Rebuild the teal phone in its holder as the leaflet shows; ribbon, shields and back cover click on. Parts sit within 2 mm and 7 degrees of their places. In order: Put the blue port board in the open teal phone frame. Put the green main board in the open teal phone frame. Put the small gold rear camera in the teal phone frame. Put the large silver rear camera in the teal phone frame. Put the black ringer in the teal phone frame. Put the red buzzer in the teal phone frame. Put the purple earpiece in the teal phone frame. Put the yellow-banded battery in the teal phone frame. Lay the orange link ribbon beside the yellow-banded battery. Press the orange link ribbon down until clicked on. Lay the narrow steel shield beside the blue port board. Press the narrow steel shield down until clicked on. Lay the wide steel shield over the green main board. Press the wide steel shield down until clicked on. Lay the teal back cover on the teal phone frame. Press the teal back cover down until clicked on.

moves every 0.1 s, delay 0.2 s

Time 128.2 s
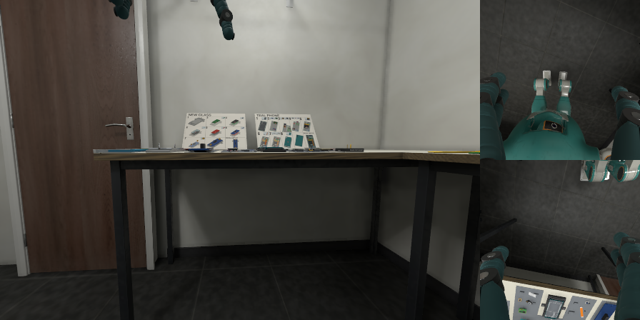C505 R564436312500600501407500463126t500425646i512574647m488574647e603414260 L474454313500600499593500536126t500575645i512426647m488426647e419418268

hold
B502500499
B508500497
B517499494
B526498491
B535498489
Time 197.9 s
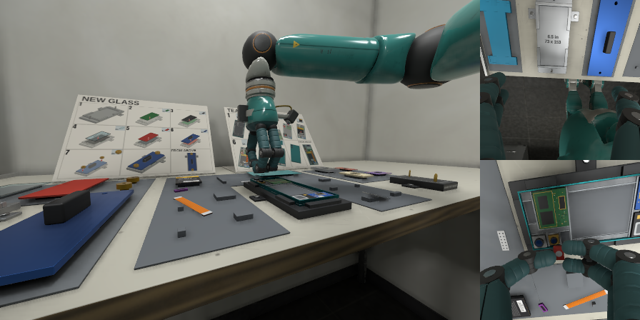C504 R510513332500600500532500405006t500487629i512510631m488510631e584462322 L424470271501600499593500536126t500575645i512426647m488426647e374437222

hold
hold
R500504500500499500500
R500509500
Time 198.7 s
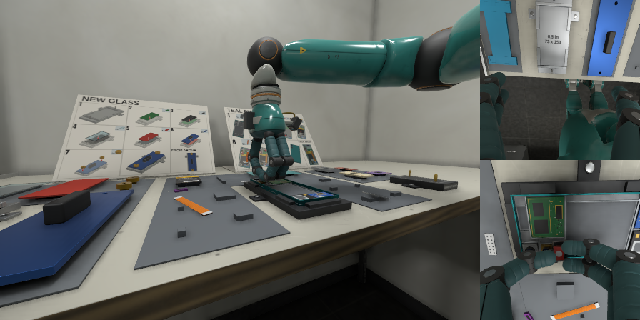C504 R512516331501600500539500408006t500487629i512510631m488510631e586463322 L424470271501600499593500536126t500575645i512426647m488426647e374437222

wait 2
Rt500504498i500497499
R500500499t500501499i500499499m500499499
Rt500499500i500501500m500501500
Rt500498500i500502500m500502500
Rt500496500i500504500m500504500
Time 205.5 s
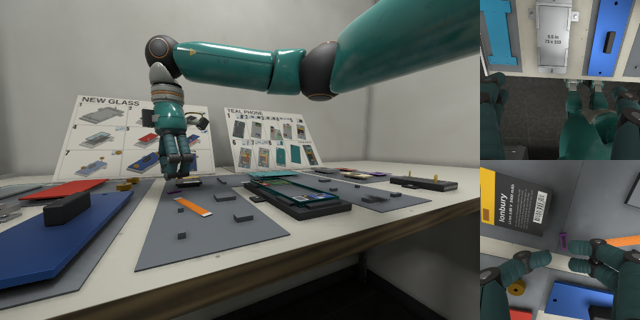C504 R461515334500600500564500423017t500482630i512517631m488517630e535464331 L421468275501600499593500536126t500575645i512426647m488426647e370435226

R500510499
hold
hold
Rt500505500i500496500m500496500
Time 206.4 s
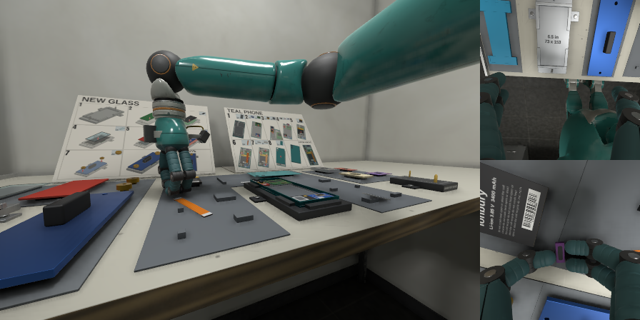C504 R462521334501600500567500426010t500486630i512513631m488514630e536468331 L421468275501600499593500536126t500575645i512426647m488426647e370435226

Rt500500499i500499500m500499500
Rt500502497i500498498m500499498
R500500500m500499498
R500496500t500505497i500496498m500497498
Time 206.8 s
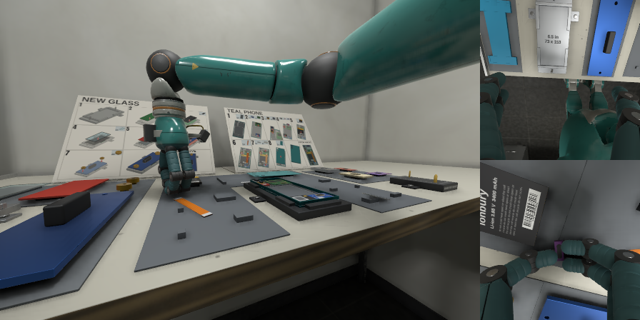C504 R462520334500600500567500426004t500488630i512510631m488510631e536468331 L421468275501600499593500536126t500575645i512426647m488426647e370435226

R500490500m500496499
R500485500
R500484500t500506497i500495498m500495498
R500489500i500494497
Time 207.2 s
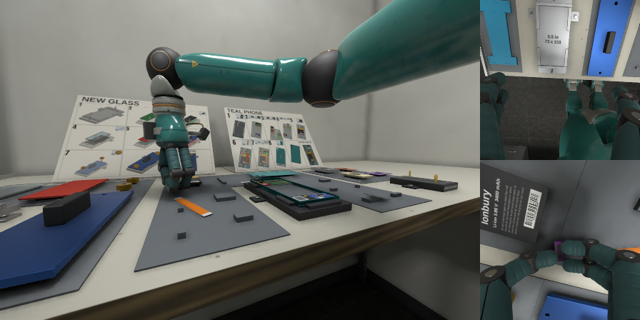C504 R462518334500600500567500426004t500488629i512510631m488510630e536467331 L421468275501600499593500536126t500575645i512426647m488426647e370435226

Rt500507496m500495497
hold
hold
R507495502500501500500
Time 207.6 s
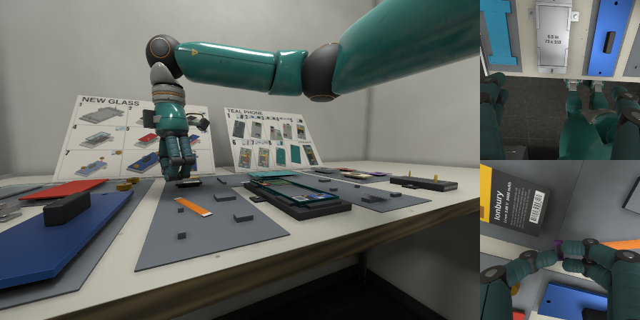C504 R462514334500600500567500426004t500488630i512510631m488510631e536464331 L421468275501600499593500536126t500575645i512426647m488426647e370435226

R515491504500502500500
R528491508500505500500
R539494510499508500500e540493503
R550497514499511500500
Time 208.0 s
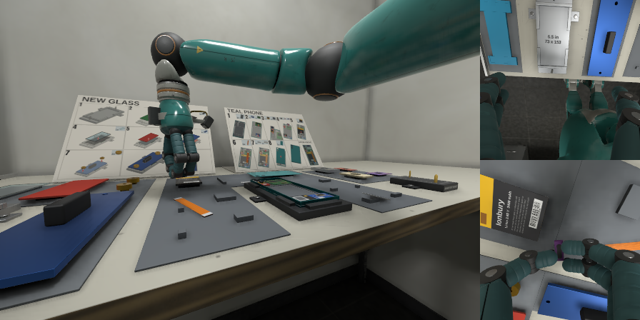C504 R465512335500600500566500425004t500488630i512510631m488510631e539463331 L421468275501600499593500536126t500575645i512426647m488426647e370435226

R558499516500513500500
R562499516500514500500
R559500515500514500500
R552501514500512499500
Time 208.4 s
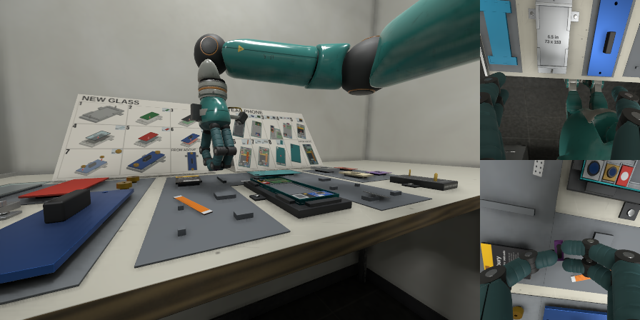C504 R489512336500600500554500416004t500488630i512510631m488510631e562463328 L424469271501600499593500536126t500575645i512426647m488426647e374437222

R543502512500508499500
R531504508499505500500
R520505505499503500500
R510504503
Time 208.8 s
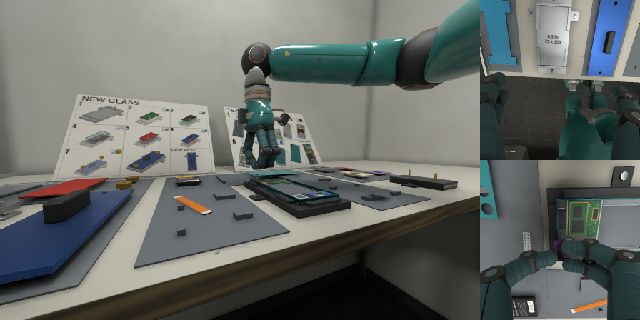C504 R511512342500600500539500408004t500488630i512510631m488510631e583462323 L424469271501600499593500536126t500575645i512426647m488426647e374437222

hold
hold
hold
R500505500
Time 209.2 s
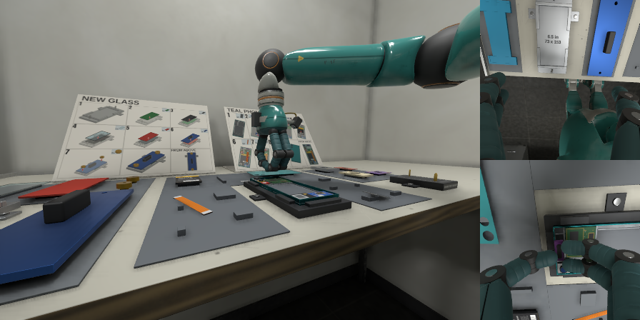C504 R517513344500600499536499407004t500488630i512510631m488510631e588462321 L424469271501600499593500536126t500575645i512426647m488426647e374437222

R500509499
R500510499
R500507500
R500504500
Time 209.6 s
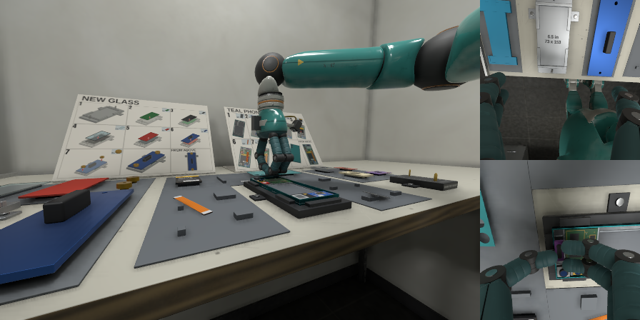C504 R517516343500600499536499407004t500488630i512510631m488510631e588463321 L424469271501600499593500536126t500575645i512426647m488426647e374437222

R500502500
hold
hold
Rt500509495i500492495m500492495
hold
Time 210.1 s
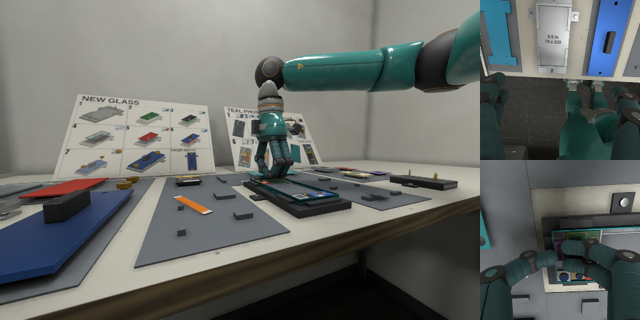C504 R517517343500600499536499407004t500488630i512510631m488510631e588464321 L424469271501600499593500536126t500575645i512426647m488426647e374437222

Rt500503498i500497498m500497498
Rt500499500i500501500m500501500
Rt500498500i500503500m500503500
Rt500496500i500504500m500504500
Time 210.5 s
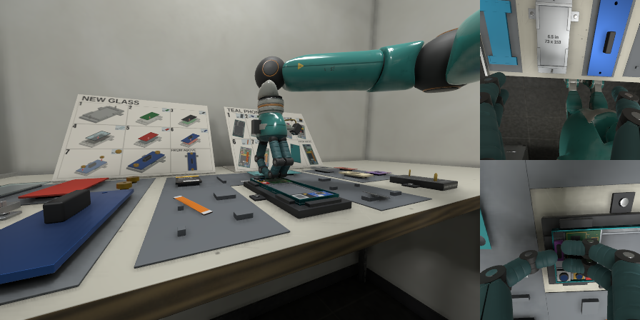C504 R517517343500600499536499407004t500488630i512510631m488510630e588464321 L424469271501600499593500536126t500575645i512426647m488426647e374437222

R501500500t500497500i500504500
hold
hold
R500499500
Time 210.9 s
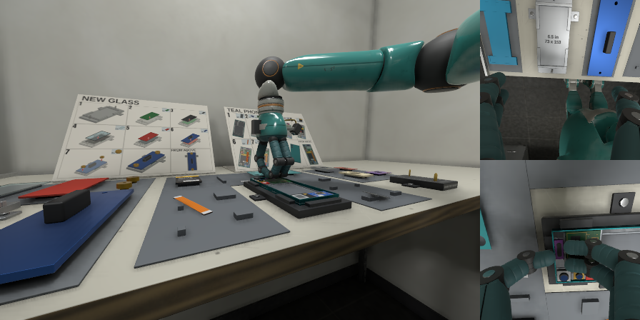C504 R517517343500600499536499407010t500485630i512513631m488513630e588464321 L424469271501600499593500536126t500575645i512426647m488426647e374437222

R500496500
R500492500
R500490500
R499490501
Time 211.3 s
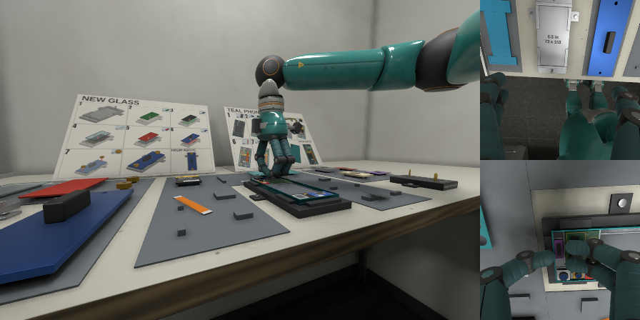C504 R517516343500600499536499407012t500485630i512514631m488514630e588464321 L424469271501600499593500536126t500575645i512426647m488426647e374437222

R499493501
hold
hold
hold
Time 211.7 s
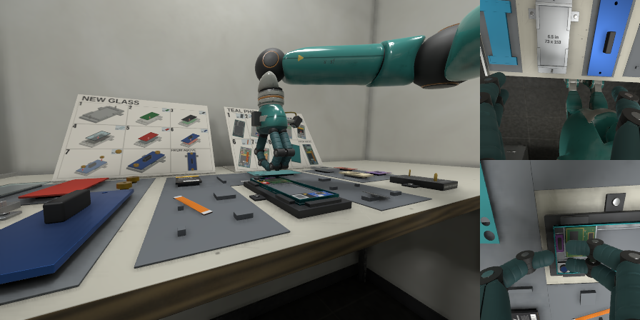C504 R517513344500600499536499407012t500485630i512514631m488514630e588462321 L424469271501600499593500536126t500575645i512426647m488426647e374437222

R494495500501496500500t500492500i500508500m500508500
R486490501501489500500t500484501i500516500m500516500
R473490503500479500500t500480504i500520505m500521505
R464494504500471500500e465498512
R460498504500465500500
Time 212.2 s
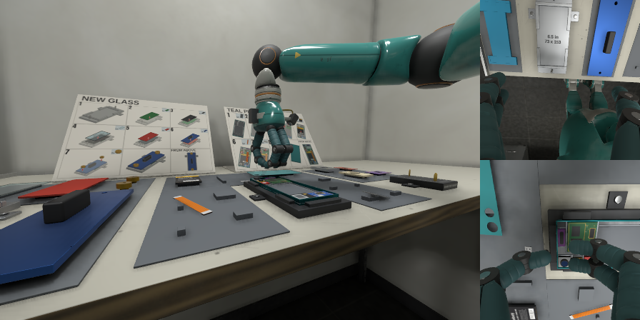C504 R514511344500600500543500410024t500479630i512520631m488520631e585462322 L424469271500600499593500536126t500575645i512426647m488426647e374437222

R460499504500461500500t500497501
R461500504500459500500
R461500504500458500500
R461500504500458500500
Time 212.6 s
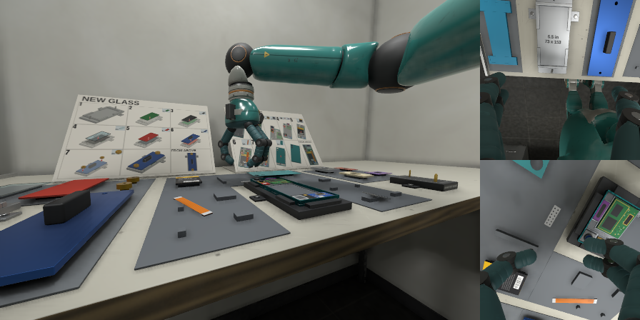C504 R498510345500600500581500441054t500464634i512535636m488535635e569463327 L424470271500600499593500536126t500575645i512426647m488426647e374437222

R459500504500458501500
R459501504500462501500
R461501504500468500500
R470502503501477500500
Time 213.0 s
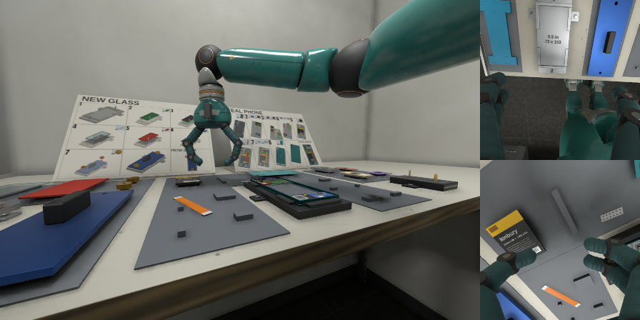C504 R481510347501600499600499499054t500464634i512535636m488535635e552464328 L424470271500600499593500536126t500575645i512426647m488426647e374437222

R479503502501486501500
R490503501500494501500
hold
hold
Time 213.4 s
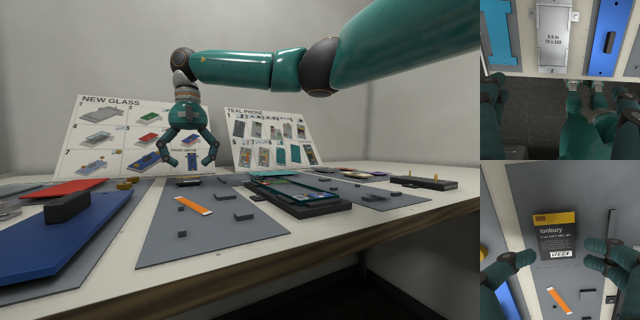C504 R468510348501600500594500535054t500464634i512535636m488535635e538464326 L424470271501600499593500536126t500575645i512426647m488426647e374437222

hold
R500506500501500499500
R500513500501500498500
R500517500501500498500
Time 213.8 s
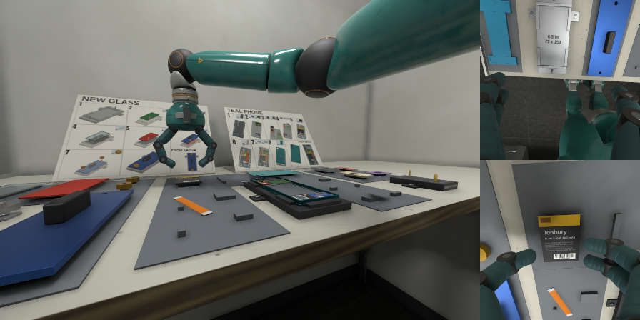C504 R467511348500600500593500536054t500464634i512535636m488535635e537464326 L424470271501600499593500536126t500575645i512426647m488426647e374437222

R500517500501500498500
R500514500
R500510500
R500506500
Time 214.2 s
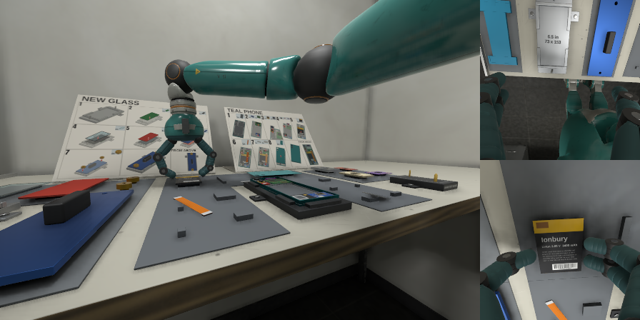C504 R467518348503600501593496536054t500464634i512535636m488535635e536467326 L424470271501600499593500536126t500575645i512426647m488426647e374437222

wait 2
Rt500503499i500499500m500498500
Rt500507498i500495499m500495499
Rt500511496i500491498m500491498
Rt500512496i500490498m500490498
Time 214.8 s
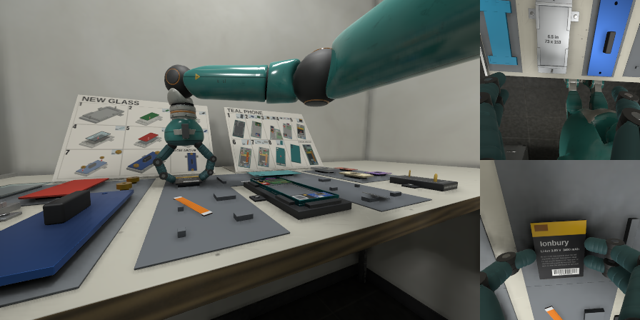C504 R467520348503600501593496536055t500464634i512536636m488536635e536469326 L424470271501600499593500536126t500575645i512426647m488426647e374437222

R500500500t500507498i500493499m500494499
R500497500t500502500i500498500m500498500
R500492500t500503500
R500485500t500504499i500497499m500497499
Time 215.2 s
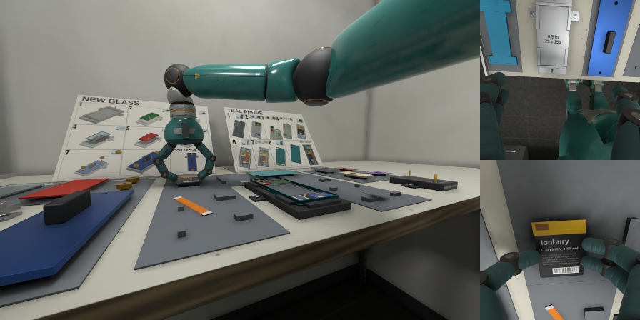C504 R467519348503600502593496536047t500468632i512533635m488533635e536468326 L424470271501600499593500536126t500575645i512426647m488426647e374437222

R500483500t500505498
R500488500t500506497i500496498m500496498
Ri500495498m500495498
Rt500506497i500494498m500494498
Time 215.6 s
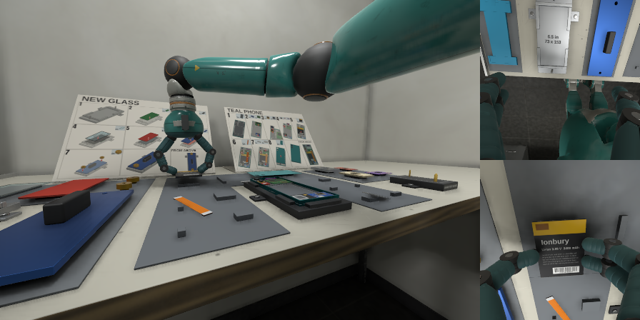C504 R467514348503600501593496536048t500468633i512533635m488533635e536466326 L424470271501600499593500536126t500575645i512426647m488426647e374437222

Rt500507497
R501499500t500508497i500493498m500493498
R506496497
R513493494
R524493489t500509496i500492497m500492497
